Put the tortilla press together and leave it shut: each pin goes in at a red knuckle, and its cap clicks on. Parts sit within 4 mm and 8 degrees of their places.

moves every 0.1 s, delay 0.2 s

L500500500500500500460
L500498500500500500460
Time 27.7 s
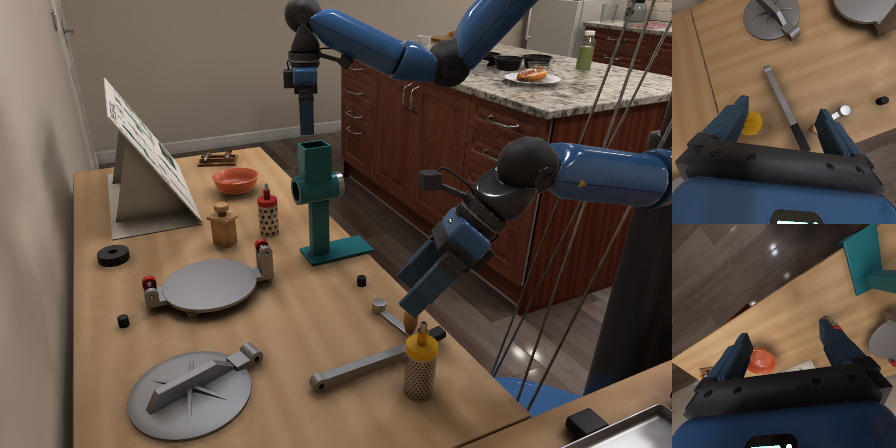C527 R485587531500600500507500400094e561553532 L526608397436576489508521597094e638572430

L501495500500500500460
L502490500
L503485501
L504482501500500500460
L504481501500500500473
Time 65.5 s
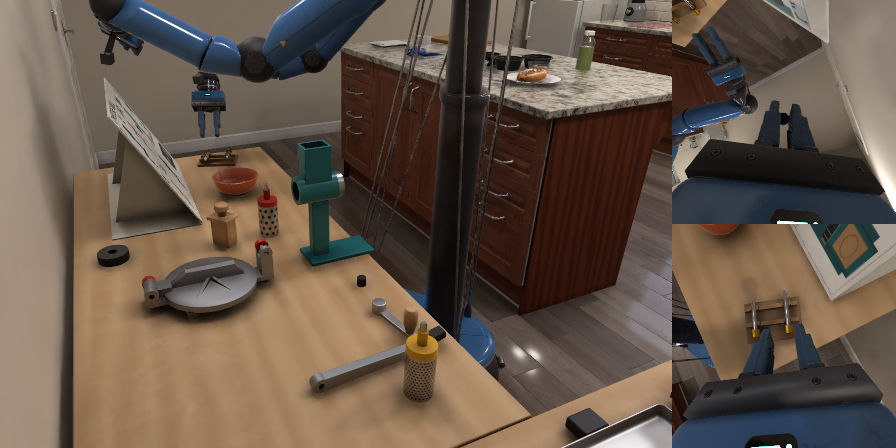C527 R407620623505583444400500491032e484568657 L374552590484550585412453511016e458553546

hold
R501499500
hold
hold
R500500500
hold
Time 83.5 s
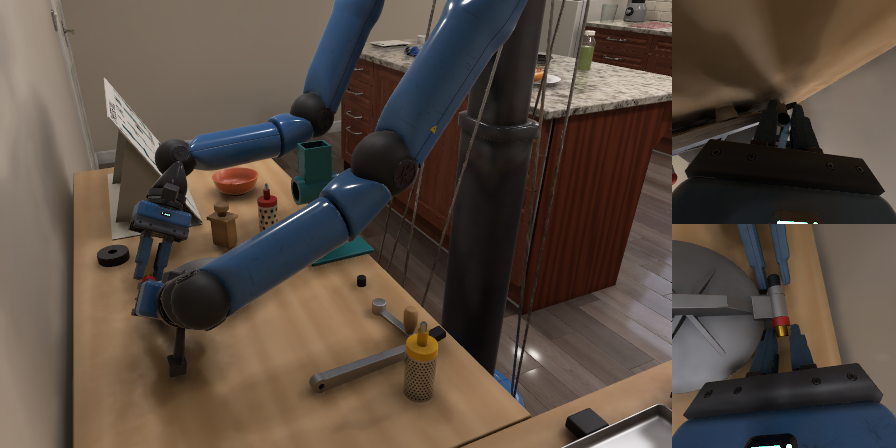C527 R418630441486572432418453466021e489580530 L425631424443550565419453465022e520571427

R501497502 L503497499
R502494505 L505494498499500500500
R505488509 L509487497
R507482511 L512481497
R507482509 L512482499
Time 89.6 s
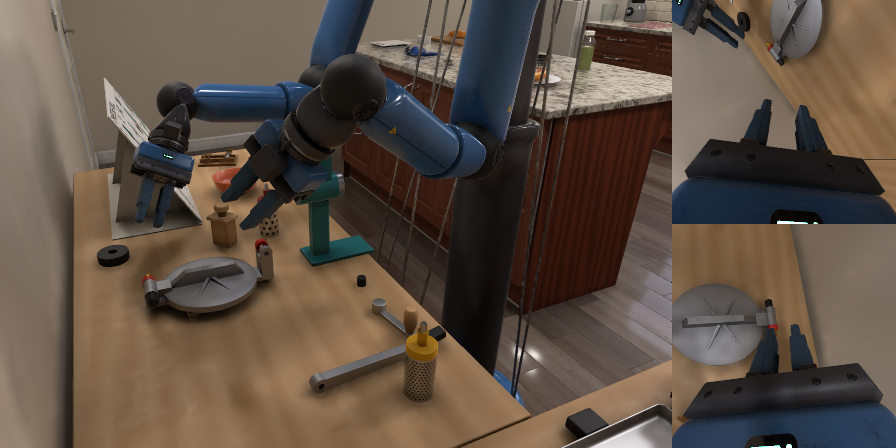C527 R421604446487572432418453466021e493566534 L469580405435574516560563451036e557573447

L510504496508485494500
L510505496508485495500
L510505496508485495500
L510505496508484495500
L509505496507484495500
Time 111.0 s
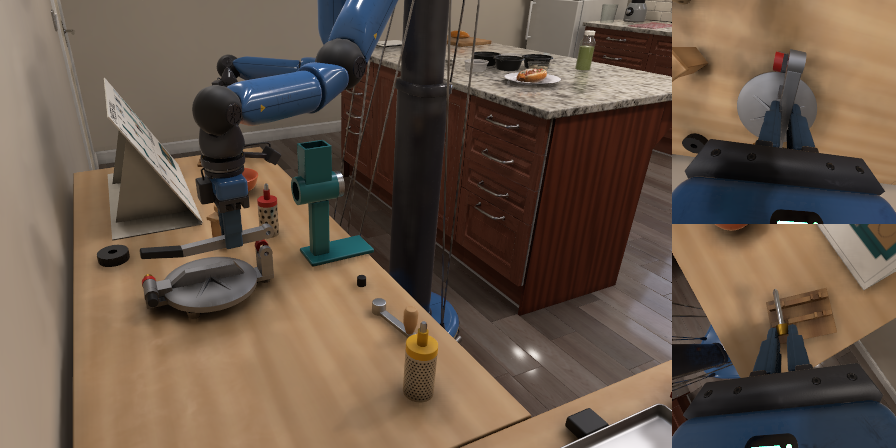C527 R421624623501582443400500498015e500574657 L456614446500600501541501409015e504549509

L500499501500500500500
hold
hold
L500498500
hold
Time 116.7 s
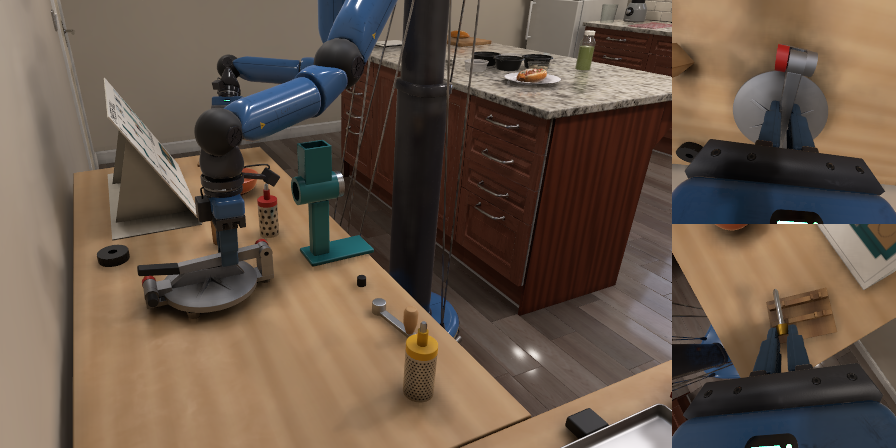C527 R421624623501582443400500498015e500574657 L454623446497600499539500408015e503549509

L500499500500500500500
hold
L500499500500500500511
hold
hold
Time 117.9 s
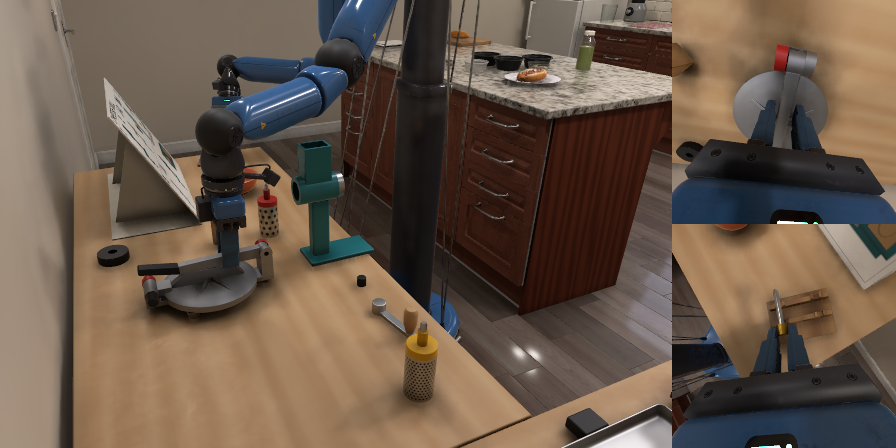C527 R421624623501582443400500498015e500574657 L454623446496600499539500408026e503549509

R498491475497500508500 L501487502501500497500
R497487465495500511500 L501481501
R496484459494500513500 L501481500
R496483456494501514500 L501487501
R496484457494501513500 L500493501
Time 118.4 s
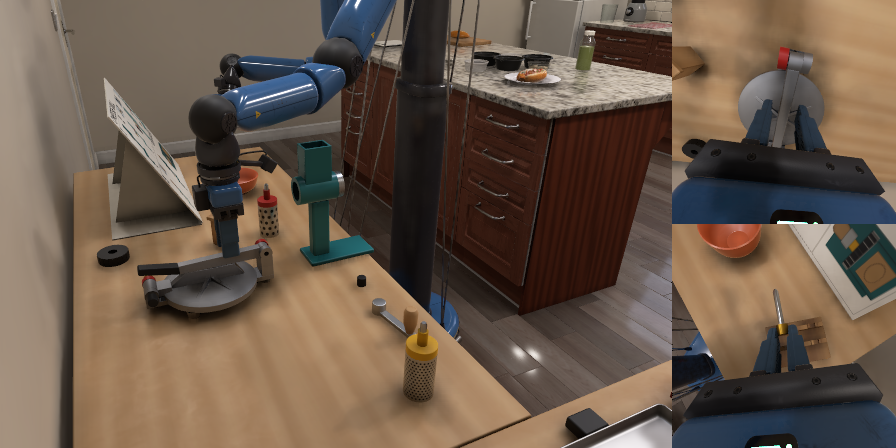C527 R419620610491578439401487498015e503573658 L454617447500600500539500408034e503549509

R496484462495500512500 L500497500
R497488472496500509500
R498493482497500506500
R499496492
R500498498
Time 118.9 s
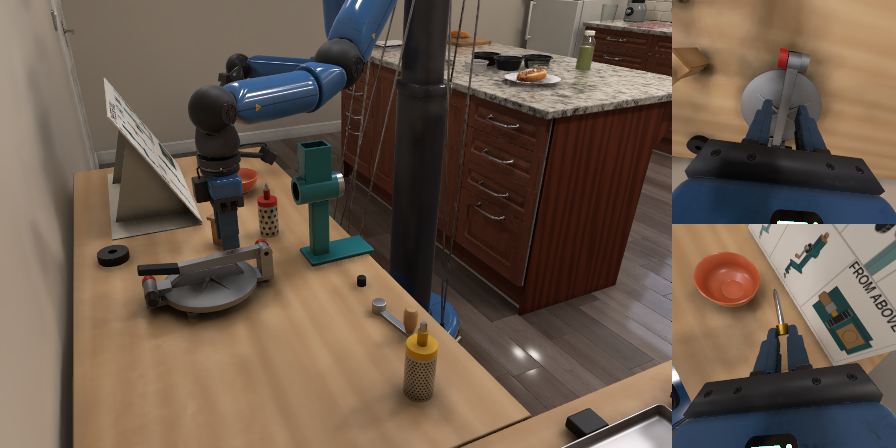C527 R418613592475570433405467500015e506573661 L455614447500600500539500408034e503550510

hold
hold
B500502500
B500507500
B500515500
B499523500
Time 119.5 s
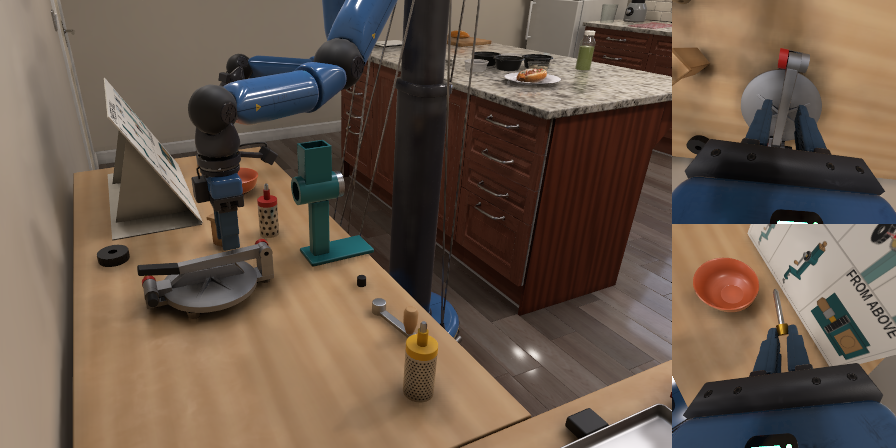C527 R417612589474569432406465501015e506573661 L455614447500600500539500408034e503549509

B499531500
L502502497 B499538500
B499543499
B499547499
B499551500
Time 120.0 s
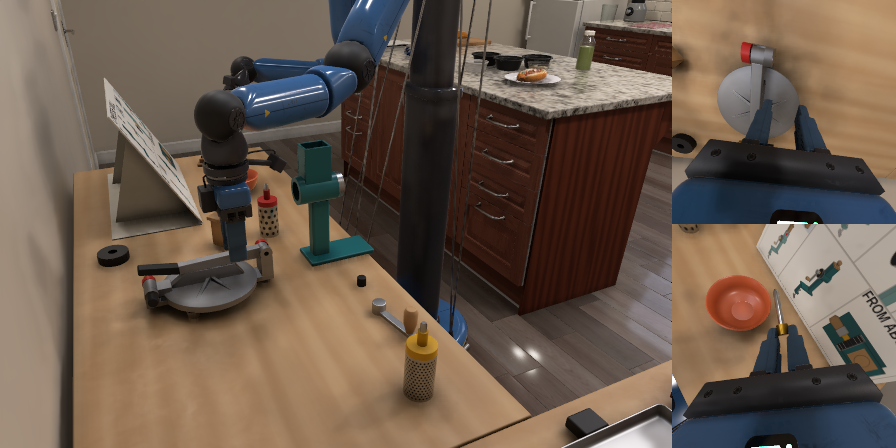C527 R423612577474568432406465501015e512573648 L461614434500600500539500408034e509550497

B499554500
B499555499
B499555499
B499554500
B499552500
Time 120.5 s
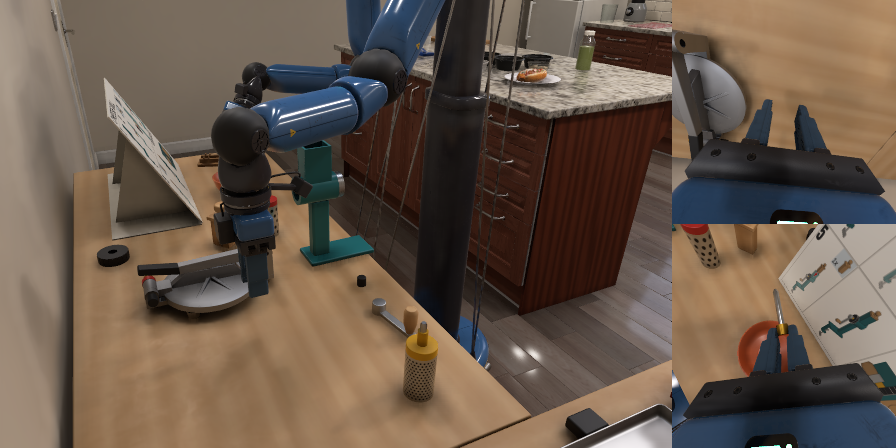C527 R436612552474569432406465501015e525573623 L472614409500600500539500408034e521550472

R500500501 B499548500
B499544500
B499538500
B499531499
B499524499
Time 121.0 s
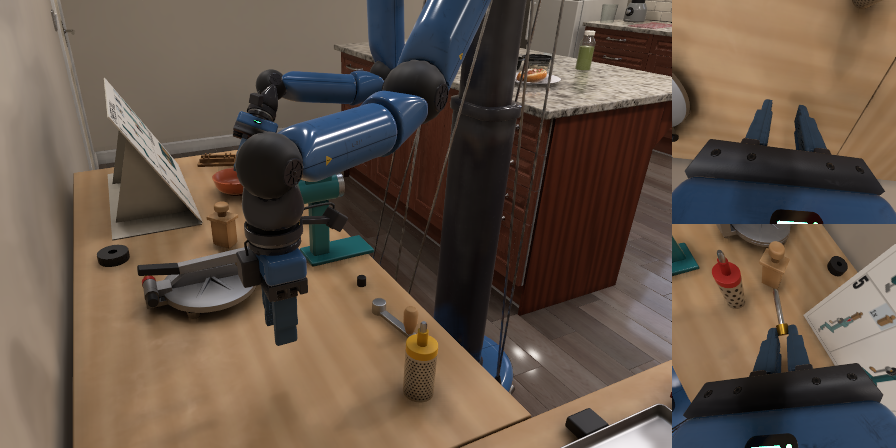C527 R447612528474569432406465501015e537573598 L483614386500600501539501408034e533549447

B500517500
B500509500
hold
hold
hold
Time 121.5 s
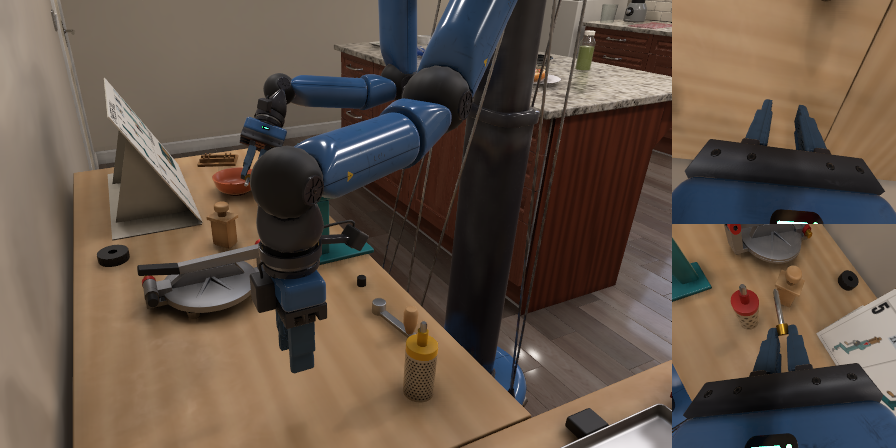C527 R453612516473569432406465501015e542573587 L489614373500600501539501408034e538549436

hold
hold
hold
L503500503499502499500
L507499508498505499500
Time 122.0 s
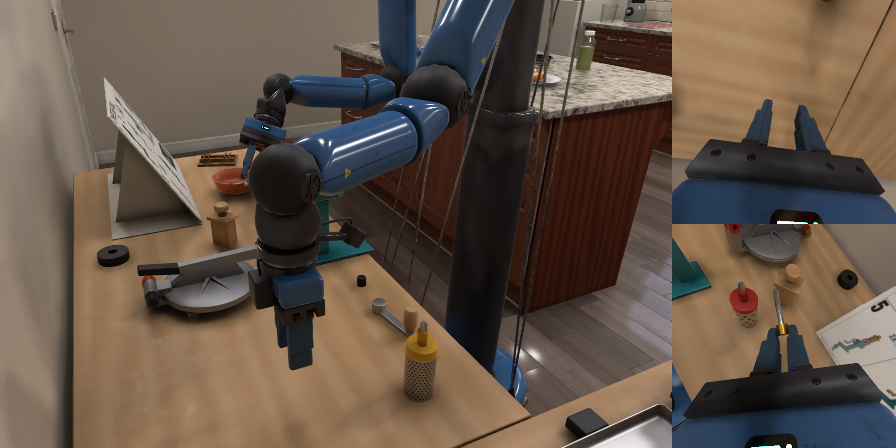C527 R453612516474569432406465501015e542573587 L489614374500600500539500408034e538550436

L512498514496509498500
L517497519495513496500
L520497522495515495500
L521498522494516495500
L520498521494516495500
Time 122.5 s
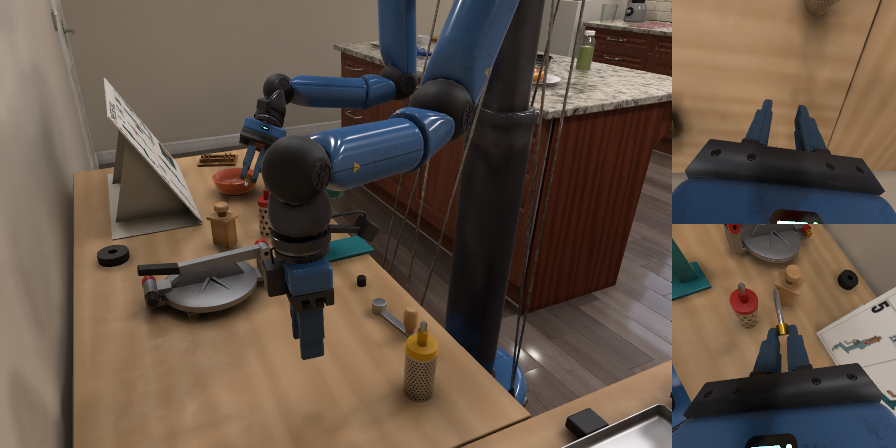C527 R453612516474569432406465501015e542573587 L494613379504600495526494404034e542557444

L518499521494516495500
L517499521494516495500
L517499521494516495500
L516499520494516495500
L515499520494516495500
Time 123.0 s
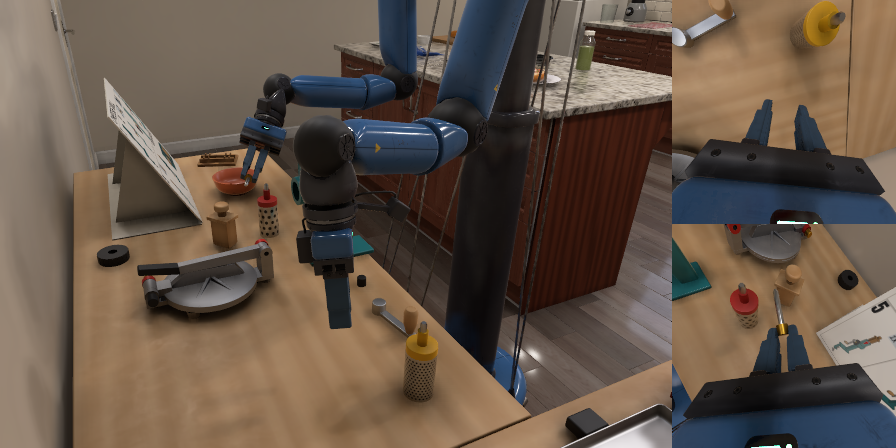C527 R453612516474569432406465501015e542573587 L504612391509598482495482402034e553567460

L514499519494516495500
L513500519494516495500
L512501519494516495500
L511501519494516495500
L510500518494516495500
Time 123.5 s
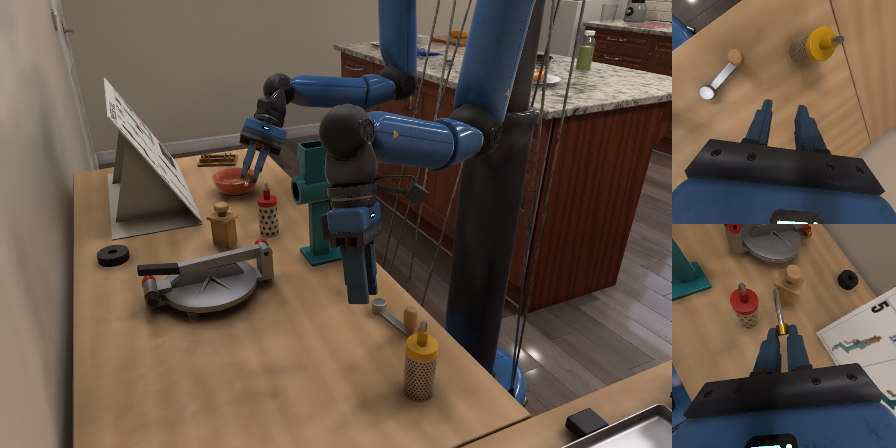C527 R453612516474569432406465501015e542573587 L512612401510594469467473409034e564572474

L510500518494516495500
L509501518494516496500
L508502517494516496500
L507502517494516495500
L506502517494516495500
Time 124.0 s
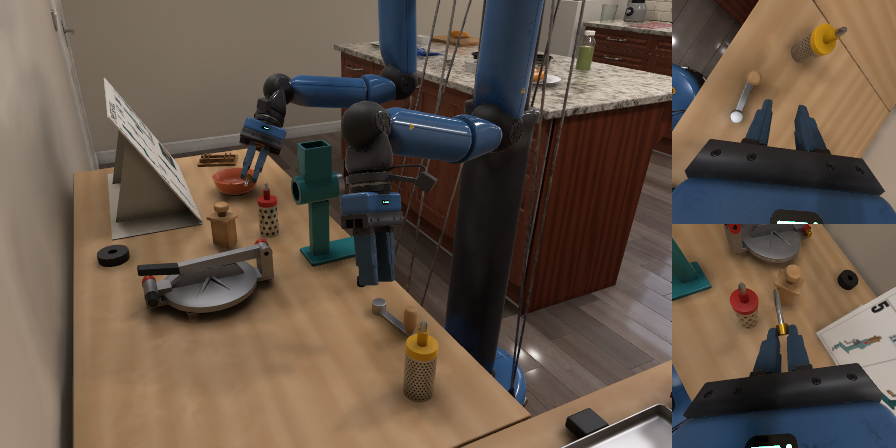C527 R453612516474569432406465501015e542573587 L518612412506589454436468430034e577574486

L505502517494516496500
L504503517494515496500
L503503516494515495500
L503503516494516495500
L502504516494516496500
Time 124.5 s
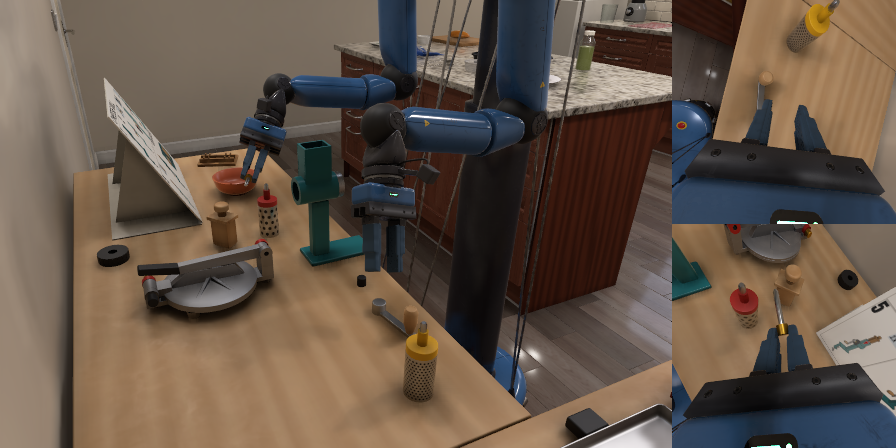C527 R453612516474569432406465501015e542573587 L521613421498582443416468457034e591572493

L501504515494516496500
L500504515494516495500
L499504515494516495500
L498505515494516496500
L498505515494517496500
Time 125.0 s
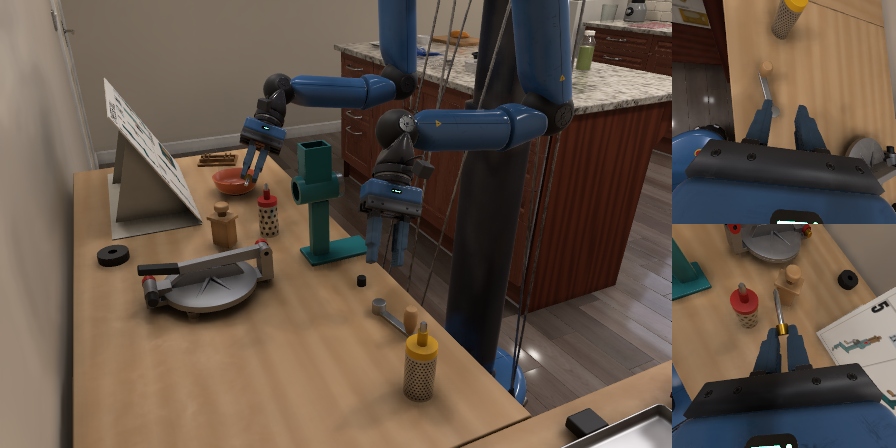C527 R453612516474569432406465501015e542573587 L521615430487576436404473488034e604569495

L497505515494516495500
L496506514494516495500
L495506514494516496500
L494506514494516496500
L493507514494516495500
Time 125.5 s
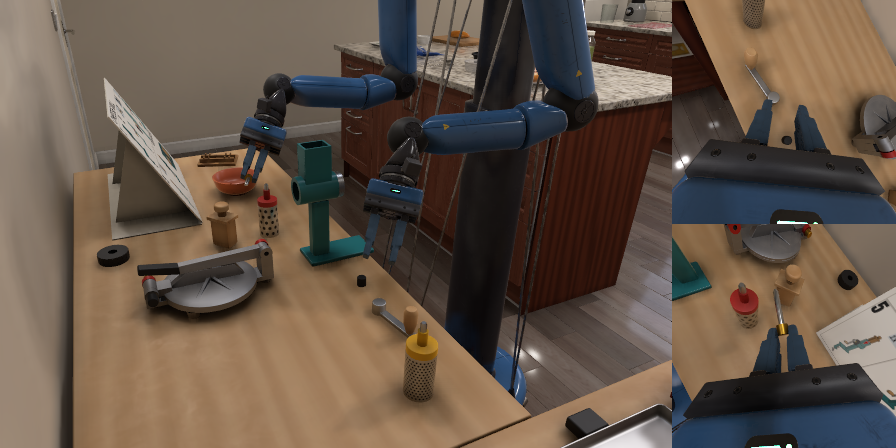C527 R453612516474569432406465501015e542573587 L520618437475570434403482517034e613566492

L493507514495516495500
L493507513495516496500
L493506511495514496500
L494504508496510497500
L496503505498507499500
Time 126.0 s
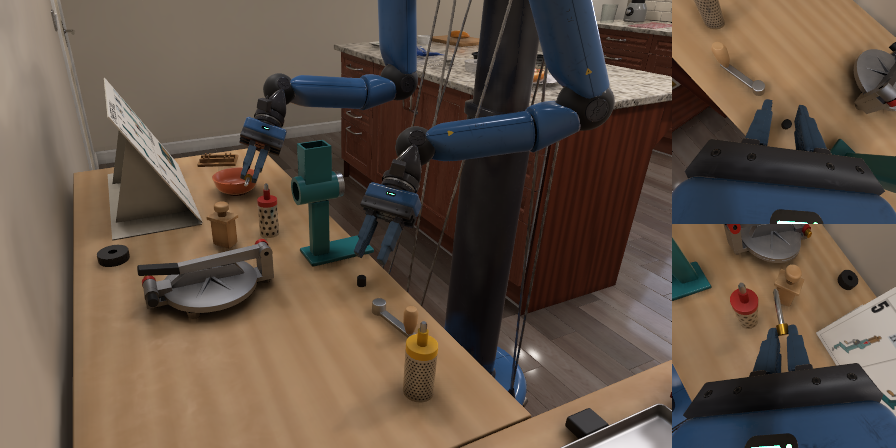C527 R453612516474569432406465501015e542573587 L516621445461566436412494548034e617564487

L498502503
L500500501500501500500
hold
hold
hold
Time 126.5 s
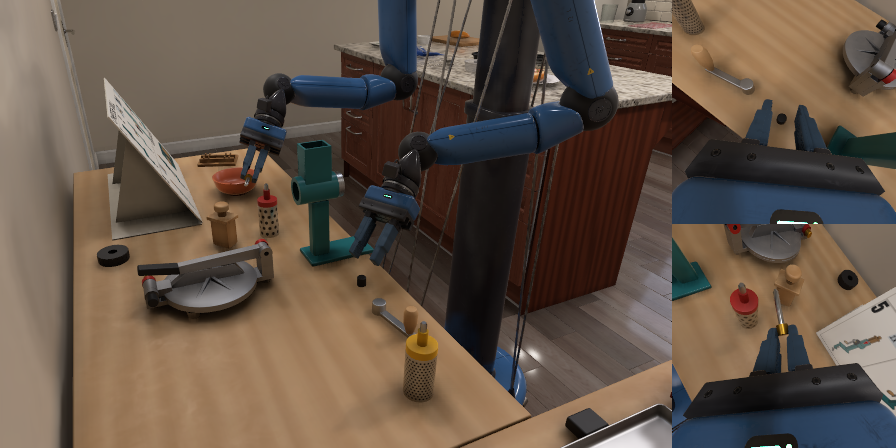C527 R453612516474569432406465501015e542573587 L514623448454564439420500560034e618564486

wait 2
L498506499
L496513498
L495520497499500500500
L496522496
L497518497
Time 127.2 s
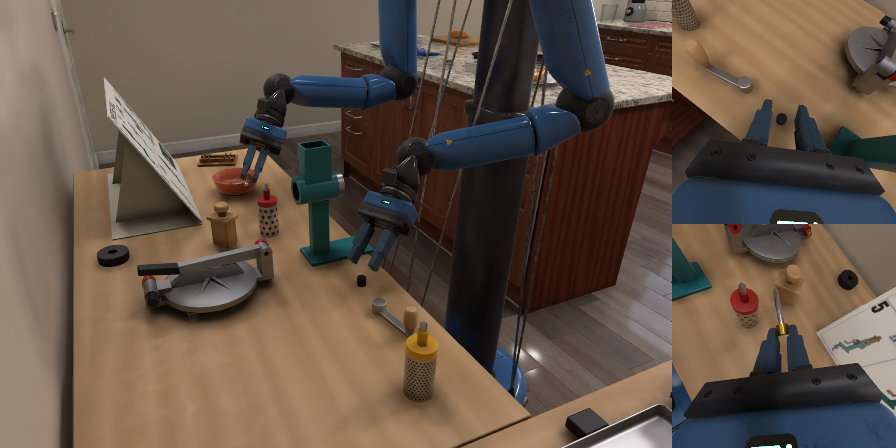C527 R453612516474569432406465501015e542573587 L513627448454564439420500560034e616564486

L499511498
hold
hold
hold
L500500500500500499466
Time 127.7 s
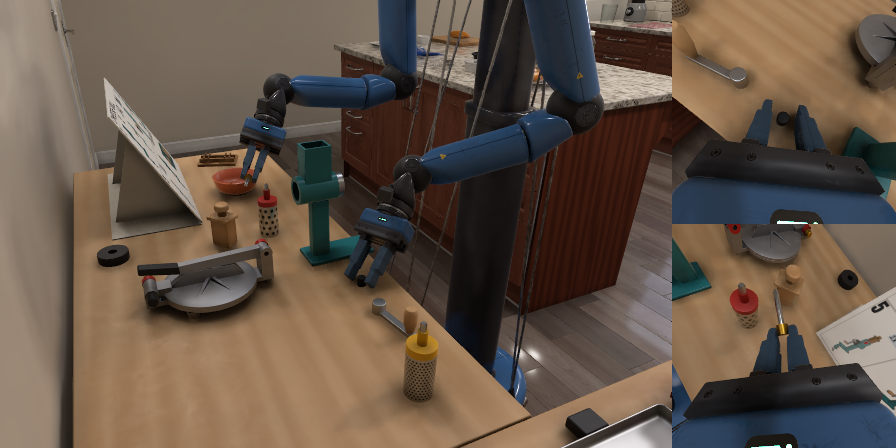C527 R453612516474569432406465501015e542573587 L512634446454564438420500560034e612566487

hold
hold
hold
hold
hold
hold
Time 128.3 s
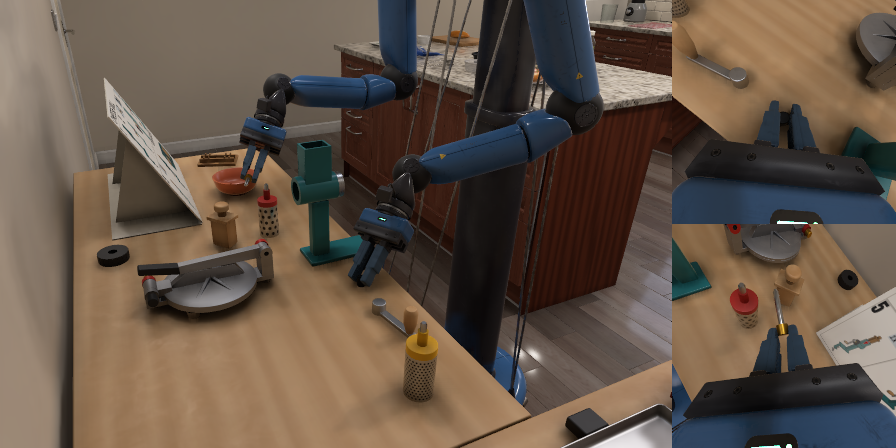C527 R453612516474569432406465501015e542573587 L512634446455564438420501560016e612566487

hold
R501495495501499499500 L500494500
R501489489502497497500 L500488500501500501500
R502482479503494495500 L500482500503499501500
R503478469504491493500 L500479500506498501500
R504482461505489490500 L499482500511497502500
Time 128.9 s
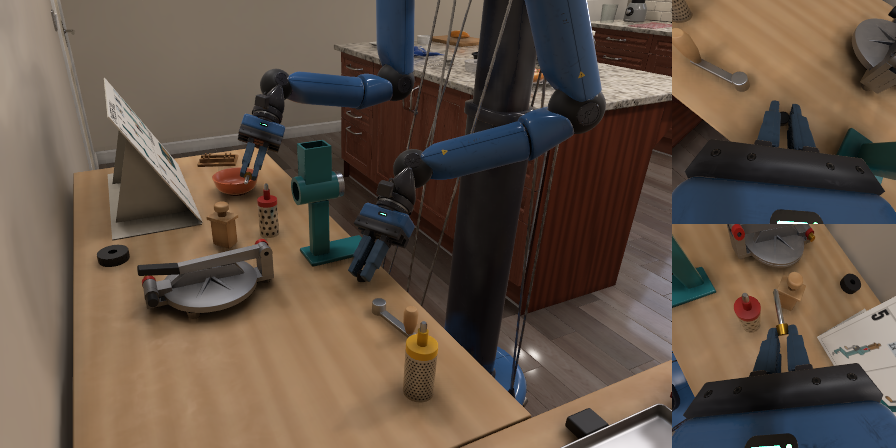C527 R453610514476570433406467499015e540573587 L512631446454564439420500560016e613566487

R504490458506489489500 L498487501515497503500
R504502457506488489500 L496490503516497503500
R504512458506488490500 L495492504517497504500
R504521463506490491500 L494493505518496504500
R504525469505491492500 L493494507518496503500
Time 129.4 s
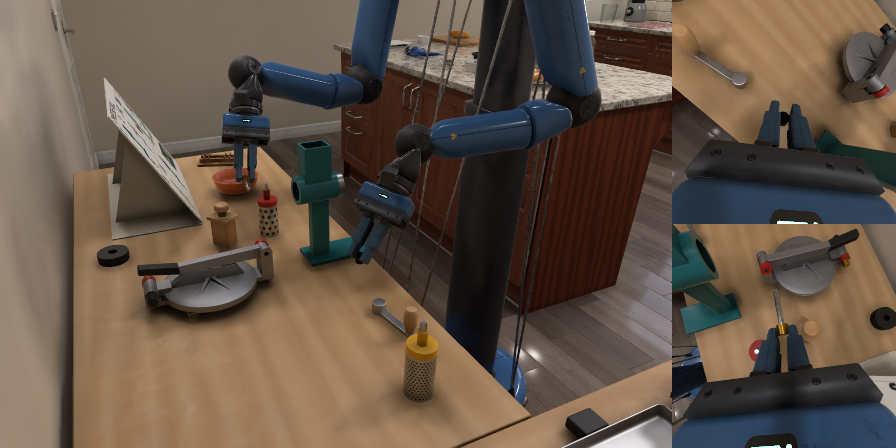C527 R456604491505579439404487475015e519572574 L511622447454576454417482553016e614565494

R503521478503494494500 L491496508517497503500
R501514487501497497500 L489496508517496504500
R501507495500498499500 L487496508518496504500
L486497508518497503500
L485497507518496503500
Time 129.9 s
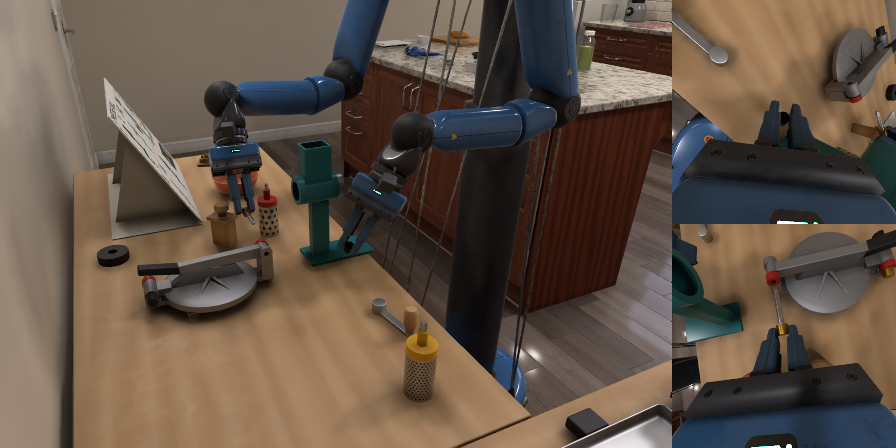C527 R457614478521582446407500464015e506567561 L506620451451583475416462539016e607567500

L484497506518496503500
L483497505517496503500
L482497503517496503500
R500500500 L481497502518497504500
L480497501518497504500
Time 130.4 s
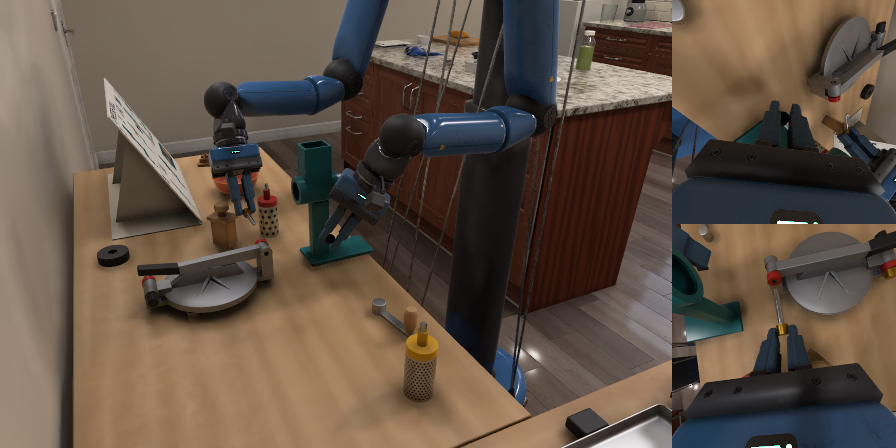C527 R457615478521582447407500463015e506567561 L497618454446584502417446515016e596570498

R500500500 L480496499517496503500
L481496497517496503500
L482497494518496504500
L482498492517496504500
L484498491516497503500
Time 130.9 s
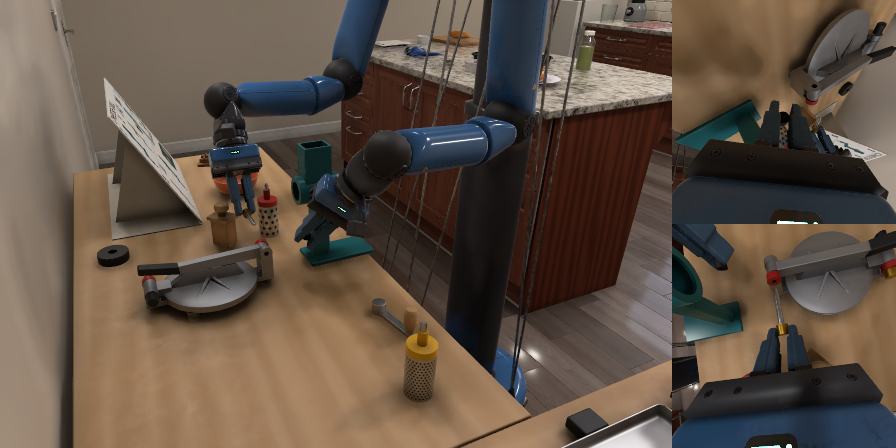C527 R457615478521582447407500463015e506567561 L487617454440577523420440492016e584573491

L486498490515497503500
L490498491512497502500
L494498494507498501500
L498499497503499501500
L500500500
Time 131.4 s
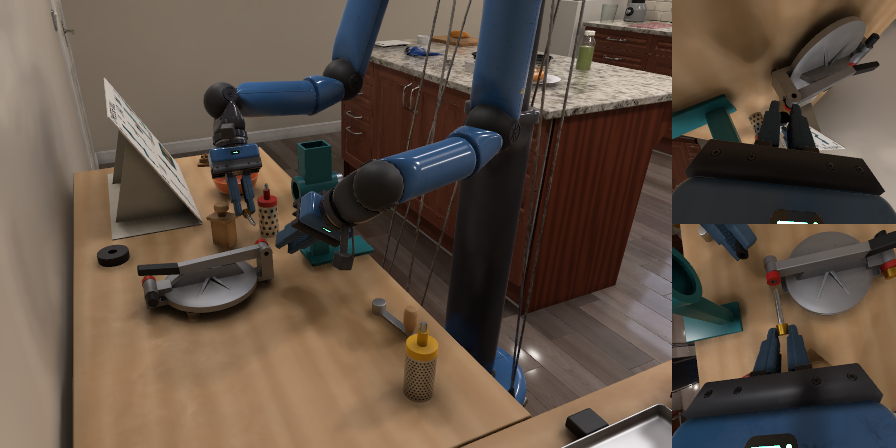C527 R457615478521582447407500463015e506567561 L478616449433563540426441468016e574574483

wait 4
L500500500
hold
L500500500
hold
hold
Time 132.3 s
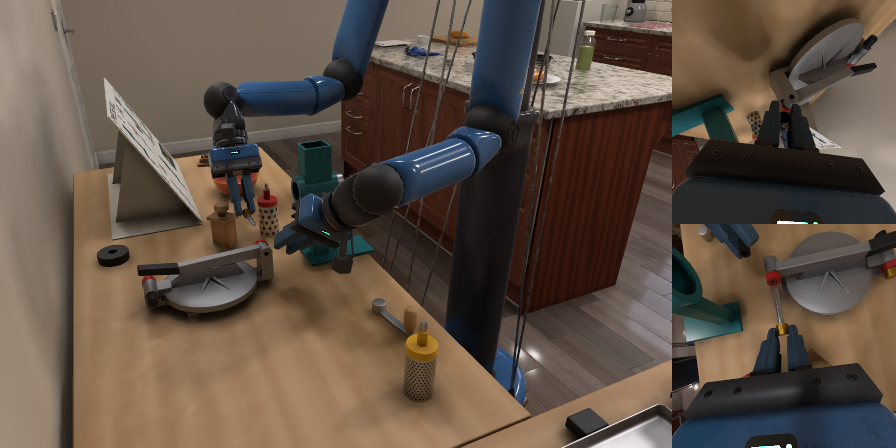C527 R457615478521582447407500463015e506567561 L478616448433562541426441467016e573574482

R501505498
R503510496501501500500
R505514492
R506515490
R506510490
R505503490
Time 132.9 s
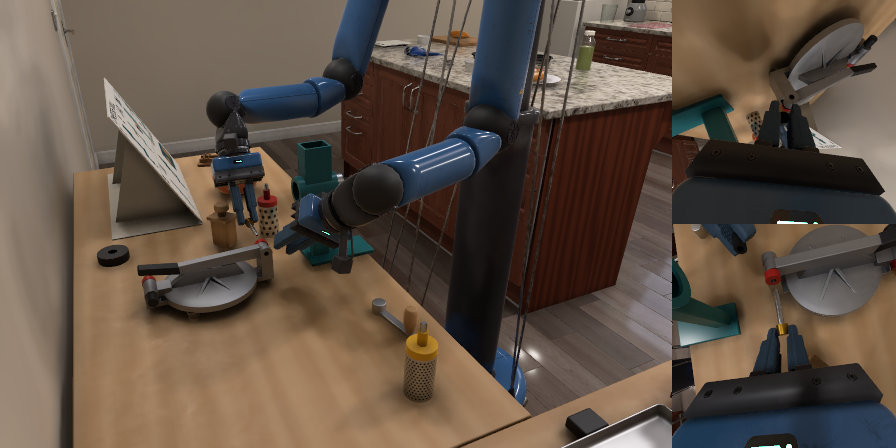C527 R459620475521582447407500464015e506567560 L478616448433562541426441467016e573574482

R503500492
R503499493
R504500492
R504500492
R503500494
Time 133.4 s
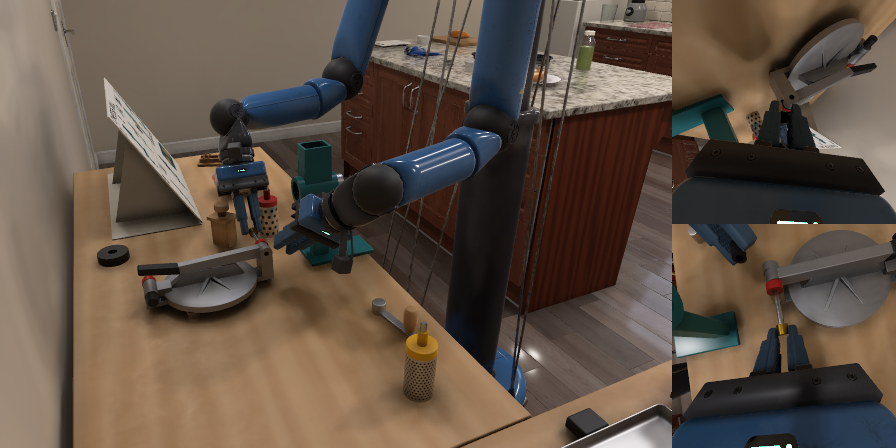C527 R461622470521582447407500464015e506566558 L478616448433562541426441467016e573574482

R502500496
hold
R500499499
hold
hold
hold
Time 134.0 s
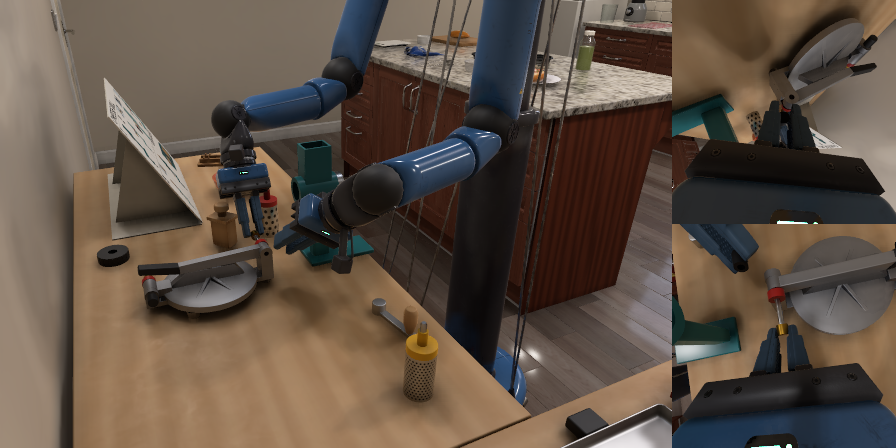C527 R462622468521582447407500464015e505566556 L478616448433562541426441467016e573574482

R502499496
R503499493
R504500489
R506500486499500500500
R506500487
R505499489499501500500
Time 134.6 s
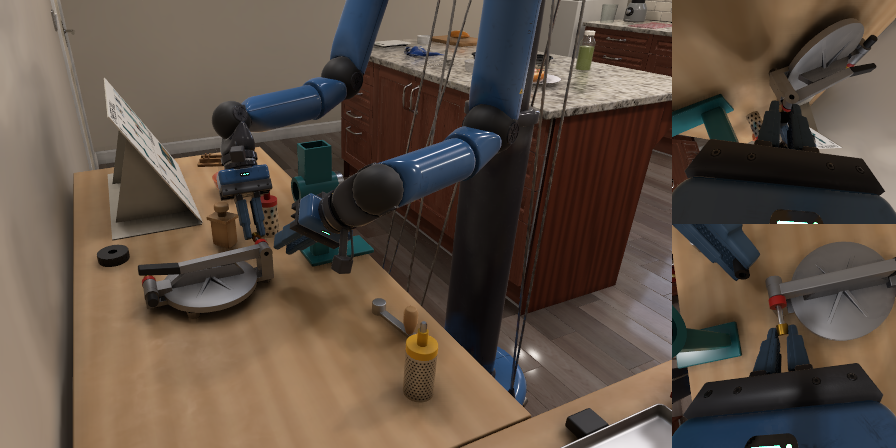C527 R463622466521582447407500464015e505565554 L478616448433562541426441467016e573574482

R503499492
R502499495
hold
hold
hold
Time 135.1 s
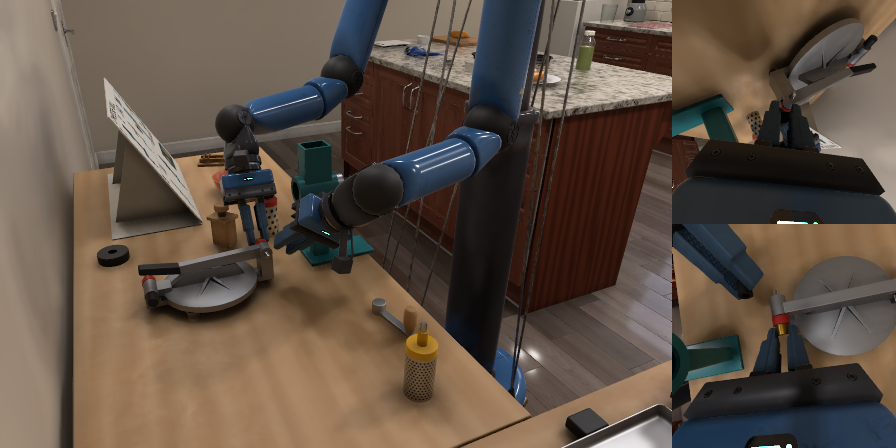C527 R466622460521582446407500464015e505564552 L478616448433562541426441467016e573574482

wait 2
L498503496
L495507491
L492511485500501500500
L490513482
L490511486
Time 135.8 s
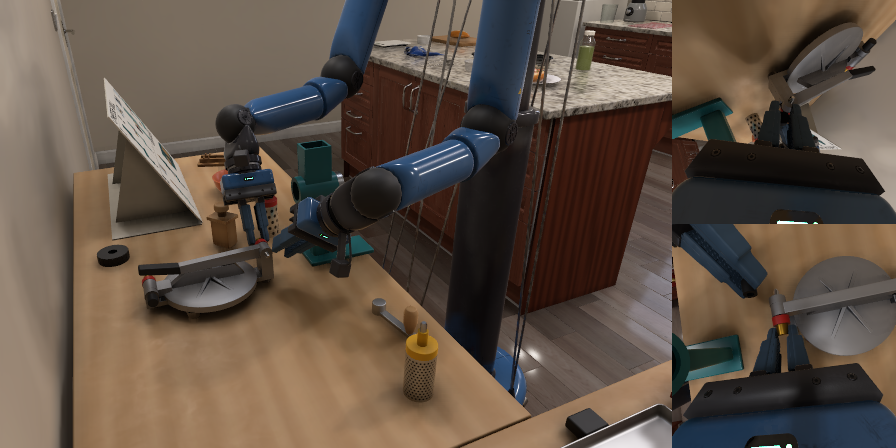C527 R466622460520582446407500464015e505564552 L477617447433562541426441467016e571573480

L492508494
L495504502
L497501506
L498500506
L498499504
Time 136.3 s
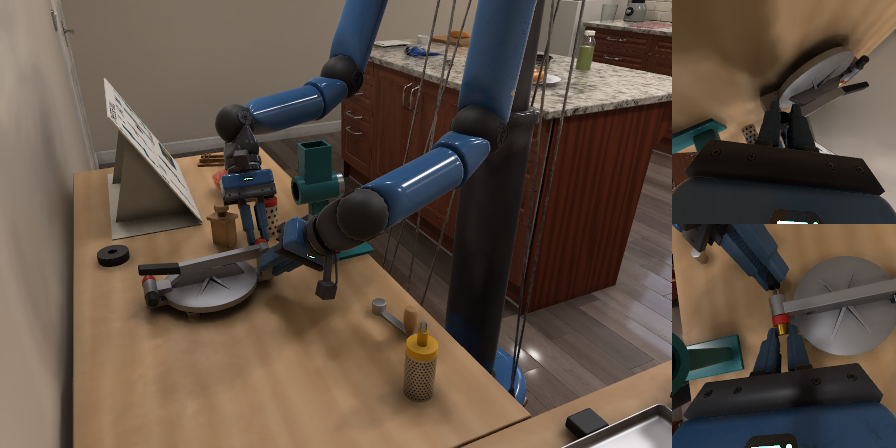C527 R466622460521582446407500464015e505564552 L472623442433562541426441468016e566573474

hold
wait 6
L501500499
hold
hold
hold
